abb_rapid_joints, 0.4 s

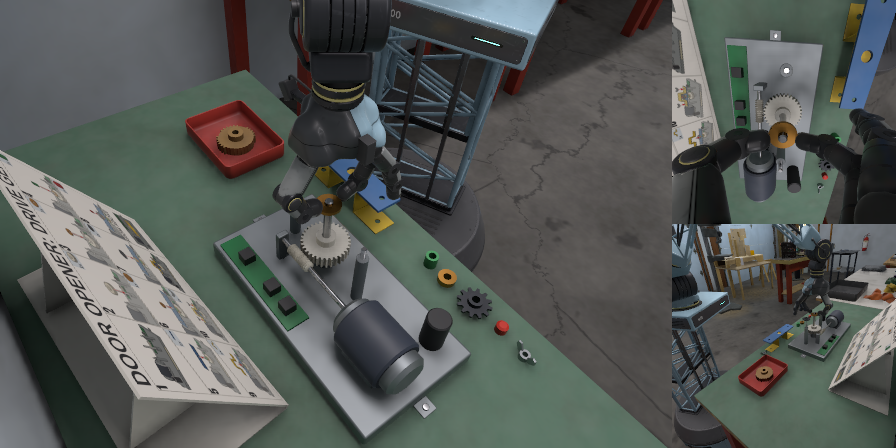R joints 25 39 44 102 -32 53 -123, 716 81 159, 0 1 -100, -91 41 0, 30, tips 0 -29 158, 30 94 176, 0 24 160, -30 94 176. Torso joints 496. Camera 1167 286 676, -61 -26 -75, -46 89 7
MoveAbsJ [24.8,38.8,43.7,101.9,-32.4,52.6,-122.8], vmax, fine, tool0;
g_MoveTo 29.6;
Set_thumb [0.0,-28.8,158.0];
Set_index [30.3,94.0,176.0];
Set_middle [0.0,24.1,160.1];
Set_ring [-30.3,94.1,176.3];
Set_torso [495.9];

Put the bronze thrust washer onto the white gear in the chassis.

MoveAbsJ [22.9,42.2,40.9,103.1,-35.4,48.2,-120.6], vmax, fine, tool0;
g_MoveTo 15.0;
Set_thumb [0.0,-21.8,154.8];
Set_index [30.3,94.1,175.9];
Set_middle [0.0,13.9,155.6];
Set_ring [-30.3,94.3,176.7];
